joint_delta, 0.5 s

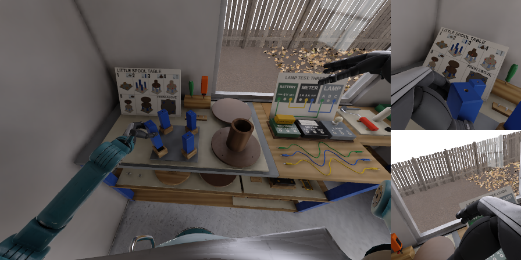R joints 26 48 33 124 58 -94 73, 459 -423 454, 58 57 -57, 70 -71 0, 96, tips 15 -12 123, 21 106 124, 4 106 125. L joints 18 33 -31 120 3 -57 104, 525 145 197, 48 -66 -57, -81 -59 0, 40, tips 16 -19 124, 21 -74 125, 4 -74 125. Torso joints 372. Base. Head -6 48. Camera 126 -8 626, 66 -7 -74, -10 -99 0

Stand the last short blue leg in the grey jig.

Rt500500500i500500500 L488492495482485525499485t500486497i500509499m500504499 B500500500 E501500
